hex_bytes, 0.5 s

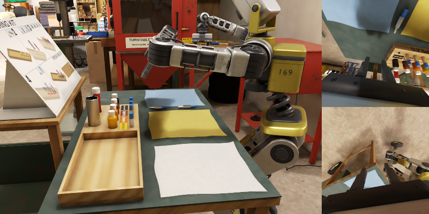R 231 290 1514, -4 98 -21, 99 0 -17, 51. L -78 304 1147, -53 85 -2, 4 0 -100, 33. Base. Camera 453, 0 37 93, 100 1 0

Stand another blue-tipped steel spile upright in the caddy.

7F47F57FE80080080089C7FD805802800800800B3A5298027FA
